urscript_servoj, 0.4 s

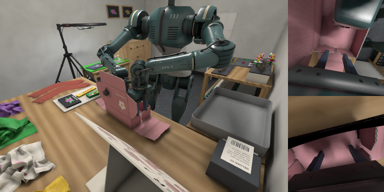R joints 57 20 -79 85 59 -86 73, 451 -57 15, 1 0 -100, -17 -99 0, 80. L joints 75 23 -92 85 78 -81 -38, 473 77 72, -3 0 -100, -98 18 3, 44. Torso joints 436. Base. Camera 886 370 450, -72 -48 -51, -55 84 -2
servoj([0.9972, 0.3465, -1.3854, 1.4843, 1.0330, -1.4977, 1.2726]) # right
rq_move(70) # right
servoj([1.3031, 0.4032, -1.6139, 1.4835, 1.3671, -1.4201, -0.6560]) # left
rq_move(152) # left
set_torso([0.436])
set_base([0.000, 0.000, 0.0000])

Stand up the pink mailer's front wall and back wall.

servoj([1.0592, 0.4058, -1.3171, 1.5974, 1.1127, -1.6118, 1.2854]) # right
rq_move(191) # right
servoj([1.2917, 0.3930, -1.6204, 1.4554, 1.3667, -1.4131, -0.6706]) # left
rq_move(151) # left
set_torso([0.435])
